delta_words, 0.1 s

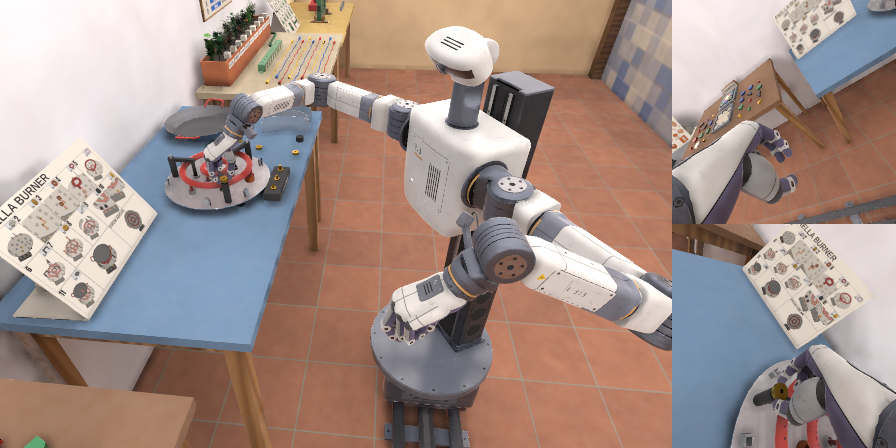R -347 704 1101, 0 100 0, -91 0 -41, 10, tips 11 28 125, 18 62 126, 7 45 70, -10 42 62, -21 41 56. L 123 596 452, 0 100 1, 100 0 5, 25, tips 15 -27 124, 24 -67 126, 7 -67 126, -10 -40 66, -21 -40 60. Base. Camera 819, 0 63 78, 100 1 0

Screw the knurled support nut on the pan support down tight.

R right 0 tipaway 0 close 10t504500499i497500499m500500499r500500500l500500500 L right 0 close 1t500500500m500500500r500500500l500500499
